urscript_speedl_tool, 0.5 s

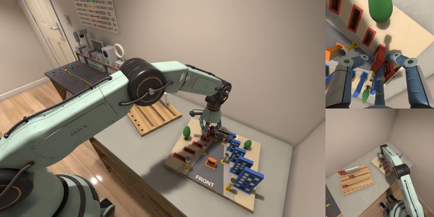R 209 593 478, -2 100 -7, 50 7 86, 36, tips 0 -28 147, 22 13 146, -22 13 146. Base. Camera 683, -2 67 74, 100 3 0

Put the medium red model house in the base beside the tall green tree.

speedl(in_tool([0.033, 0.001, -0.071, 0.00, 0.00, 0.02]), a=5)
rq_move(187)
set_thumb([0.000, 0.000, 0.000])
set_index([0.003, 0.001, 0.001])
set_middle([0.000, 0.000, 0.000])
set_base([0.000, 0.000, 0.000])
